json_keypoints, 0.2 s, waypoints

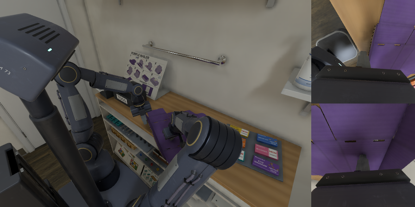R 413 -1 798, 18 35 -92, -91 42 -2, 0. L 383 177 825, 7 -17 -98, 88 -46 14, 0. Base. Camera -38 -356 1433, 57 59 -58, 70 -71 -3
{"right": {"points": [391.4, -42.9, 907.9, 422.0, -5.3, 797.7, 403.8, 3.1, 797.3]}, "left": {"points": [374.4, 196.6, 942.9, 392.0, 172.0, 826.3, 374.5, 181.1, 823.5]}, "base": [0.0, 0.0, 0.000]}

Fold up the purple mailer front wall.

{"right": {"points": [390.4, -43.6, 898.8, 417.9, -6.7, 787.5, 399.6, 1.7, 787.6]}, "left": {"points": [385.1, 243.7, 932.9, 413.1, 228.6, 813.0, 356.8, 257.4, 812.8]}, "base": [0.3, 0.5, 0.000]}
